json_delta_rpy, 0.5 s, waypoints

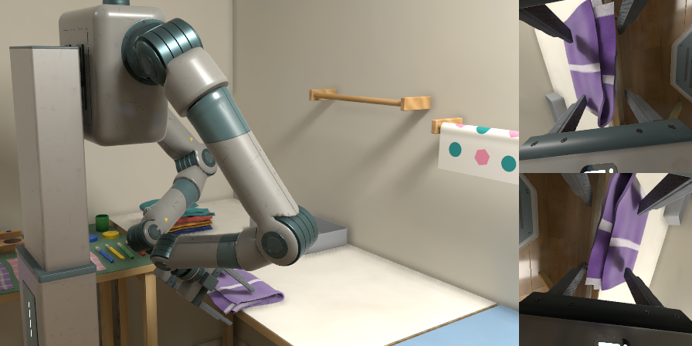R 295 -134 3, 73 0 -68, 68 0 73, 91. L 293 4 3, 73 -1 -68, -68 0 -73, 91. Base. Camera -432 -1321 631, 54 82 -20, 83 -55 1

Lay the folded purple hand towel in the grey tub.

{"right": {"position": {"x": -2.8, "y": 0.4, "z": 2.6}, "rotation": {"roll": 0.0, "pitch": 0.1, "yaw": 0.0}, "grip": 0.62}, "left": {"position": {"x": -2.1, "y": -0.5, "z": 2.4}, "rotation": {"roll": 0.2, "pitch": -0.6, "yaw": 0.6}, "grip": 0.62}}
